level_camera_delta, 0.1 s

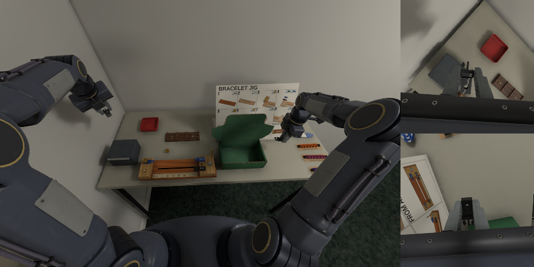R 413 594 466, -1 100 -1, -9 -1 -100, 17. L -379 403 463, -14 92 37, 77 -14 63, 23. Base. Head -3 50. Camera 689, 0 77 64, 100 0 0

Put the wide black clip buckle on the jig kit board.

R498494497500502500483 L500500500500500500477
